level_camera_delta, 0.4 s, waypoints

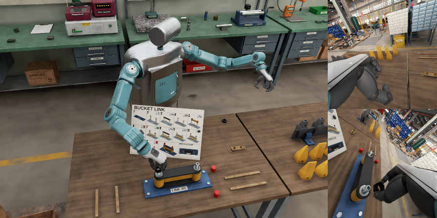R -12 931 721, 0 100 0, 96 0 -26, 13, tips 16 27 124, 16 66 126, 7 45 63. L 644 856 1287, -28 89 -36, -77 2 64, 28, tips 16 -17 107, 16 -77 107, 7 -43 74. Base. Camera 1118, 1 62 79, 100 -2 0

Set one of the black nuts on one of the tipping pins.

R502513515500500500487t502520494i503480493m500500500 L500500500500500500501t500500500i500500500m500500500 B500500500
